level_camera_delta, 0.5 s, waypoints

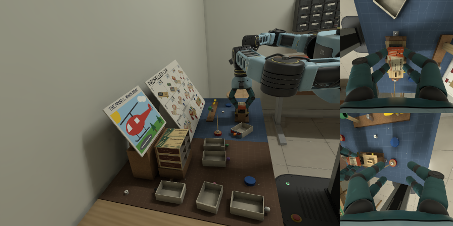R 340 345 1001, -27 91 -30, 27 37 89, 44, tips 19 -31 131, 19 30 131, -19 30 131, -19 -30 131. L 275 375 821, 1 100 0, -94 1 33, 26, tips 19 19 130, 19 -23 131, -19 -21 131, -19 21 130. Base. Camera 450, -6 41 91, 99 14 0

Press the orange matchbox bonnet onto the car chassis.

R500500500500500500501t500499500i500500500m500501500r500500500 L500502498499504498486t500479491i500536482m500536480r500467484 B500500500
